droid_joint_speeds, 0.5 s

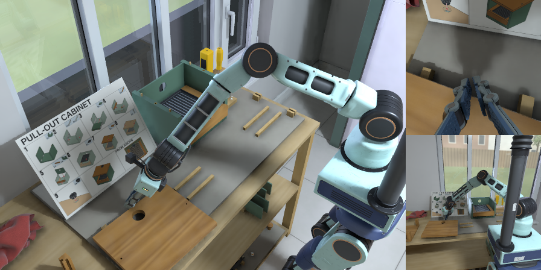R joints -21 67 38 81 91 -33 -104, 561 476 57, 43 26 -87, 50 -87 -1, 11. Torso joints 422. Base. Camera -154 956 1119, 47 -56 -68, -76 -64 0

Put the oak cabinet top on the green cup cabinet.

[-0.07, -0.15, 0.01, 0.11, 0.01, -0.14, 0.00, 0.75, 0.000, 0.000, 0.000, 0.000]
